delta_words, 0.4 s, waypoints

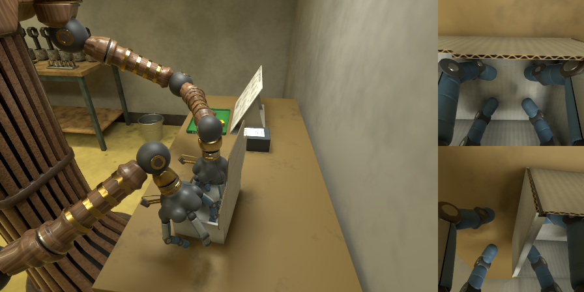R -67 609 457, 34 94 -6, 78 -24 58, 74, tips 0 -47 179, 53 10 180, 0 47 179, -46 0 179. L -26 641 642, 2 100 -1, -51 1 86, 64, tips 0 40 175, 41 -2 175, 2 -43 176, -41 -2 176. Base. Camera 659, 0 55 84, 100 1 0

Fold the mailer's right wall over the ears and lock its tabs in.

R down 3 near 11 tipnear 1 close 4t500501500i476470492m497496499r500499500 L right 1 down 18 away 3 tipright 1 open 12t500507504i506502503m498496502r494502502 B500500500
